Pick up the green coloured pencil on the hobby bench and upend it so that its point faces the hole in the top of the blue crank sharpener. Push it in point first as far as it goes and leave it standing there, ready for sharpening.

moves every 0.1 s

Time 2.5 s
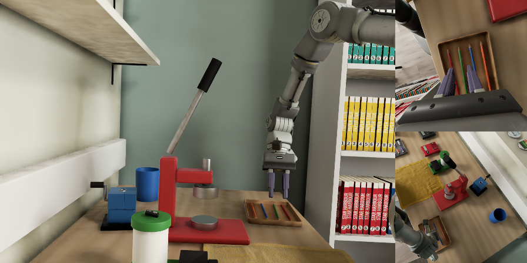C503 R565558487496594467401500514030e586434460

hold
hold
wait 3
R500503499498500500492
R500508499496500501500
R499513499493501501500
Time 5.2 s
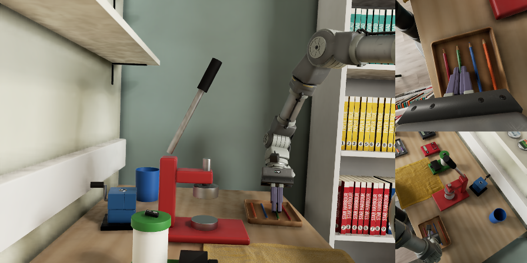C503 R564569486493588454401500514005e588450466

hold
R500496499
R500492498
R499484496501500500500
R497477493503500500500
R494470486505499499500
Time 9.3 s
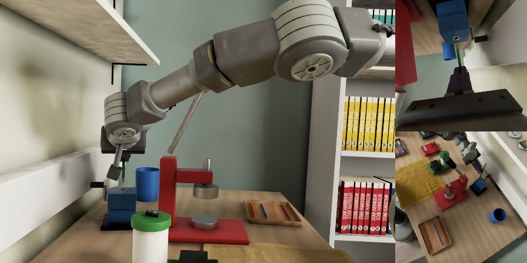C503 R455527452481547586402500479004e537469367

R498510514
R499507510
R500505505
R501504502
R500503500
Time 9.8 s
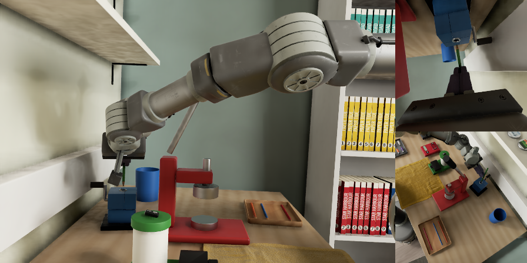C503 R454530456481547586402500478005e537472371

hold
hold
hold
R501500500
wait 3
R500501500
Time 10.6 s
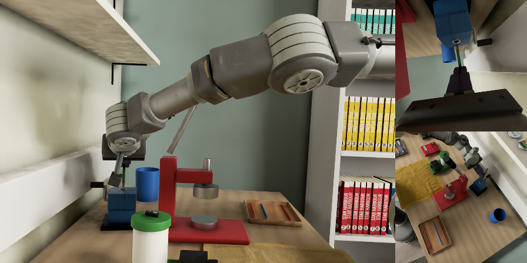C503 R454531456481547586402500478005e537473371

R500503500
R500505501
R500506501
R500506500
R500506500
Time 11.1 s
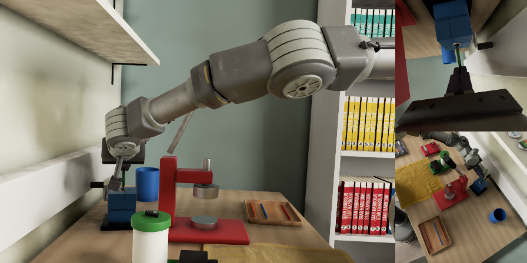C503 R454533456481547586402500479005e537475372

R500506500
R500507500
R500507501
R500508501
R500508501
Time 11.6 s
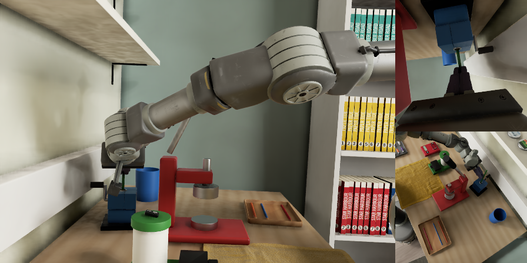C503 R454536456481547586402500479005e537477373

R500509501
R500508501
R500508501
R500508501
R501508501
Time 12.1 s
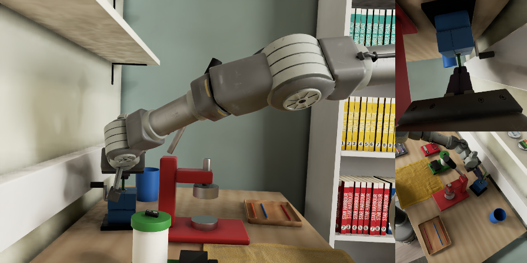C503 R454539456481547586402500479005e537479374

R501508501
R500508501
R500509501
R500509501
R500508501
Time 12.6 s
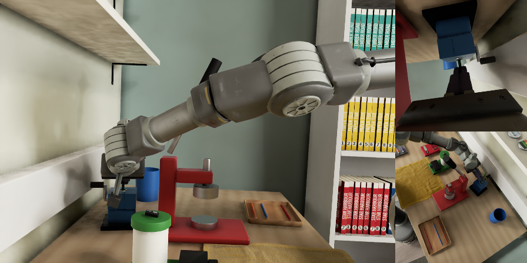C503 R454542456481547586402500479005e537482375

R500508501
R500508501
R500510501
R500512501
R499501501500500500500
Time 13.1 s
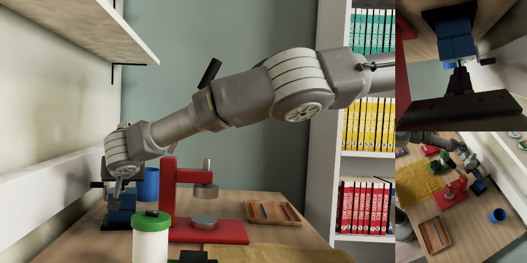C503 R454542456481544587402500478005e538484376

R500501501498500499500
hold
hold
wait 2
R500501500499500500529
hold
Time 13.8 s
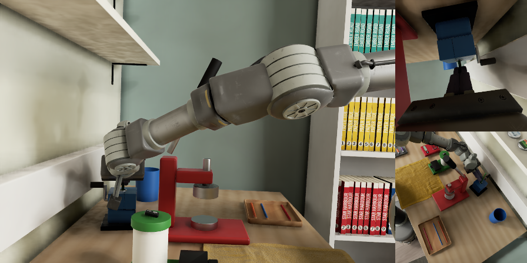C503 R454542456481546587402500478005e537483376

R501502500
hold
hold
R500499500
hold
hold
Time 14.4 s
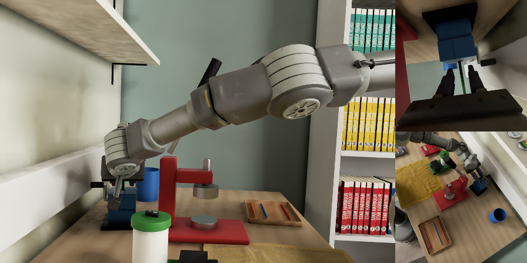C503 R454543456481547586402500478034e537483376

hold
R502496494
R503492488
R505486480
R506482477
R506480476
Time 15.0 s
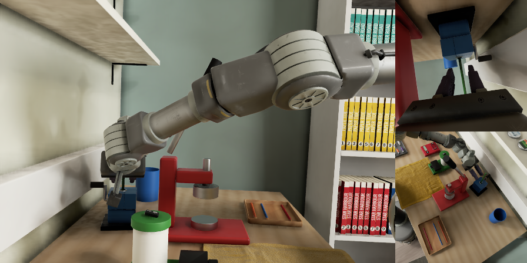C503 R455539450481547586402500478034e538478368

R506479477
R505480481
R504481484
R503486489
R502491493
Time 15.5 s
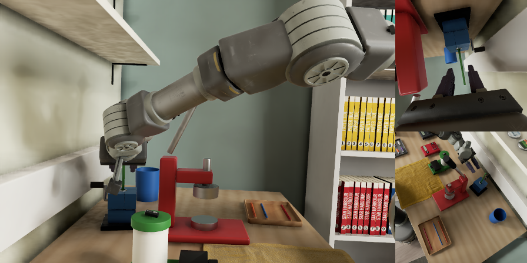C503 R457530442481547586402500478034e540470359

R501495497
hold
hold
hold
hold
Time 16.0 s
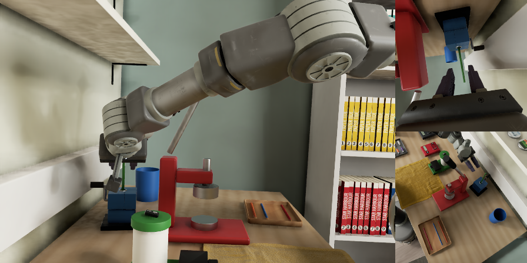C503 R457529441481547586402500478034e540469358

hold
hold
hold
hold
hold
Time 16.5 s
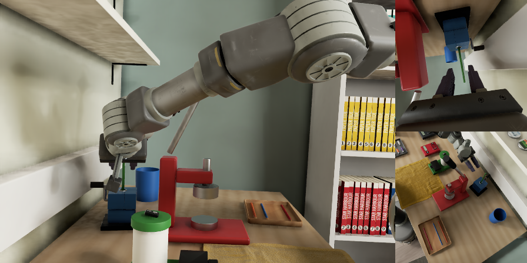C503 R457529441481547586402500478034e540469358

done
